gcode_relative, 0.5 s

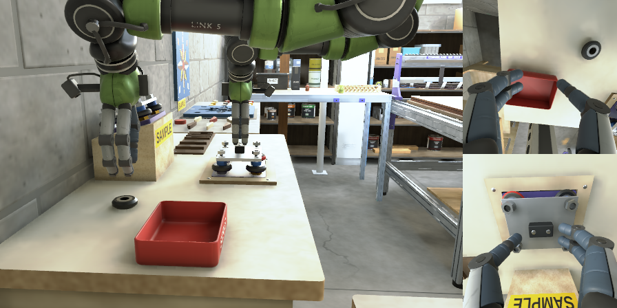R 527 -58 94, 0 2 -100, -36 93 2, 58, tips 0 -38 145, 12 38 147, -12 37 146. L 558 368 131, 0 0 -100, 37 -93 0, 54, tips 0 36 145, 12 -35 146, -12 -35 146. Base. Camera 176 871 291, 36 -90 -24, -93 -37 0

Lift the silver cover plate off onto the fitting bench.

T1 G91 G1 X0.2 Y0.9 Z-14.3 A0.1 B0.0 C-0.8 S58.4
T2 G91 G1 X0.0 Y0.0 Z0.0 A0.0 B0.0 C0.0 S54.0
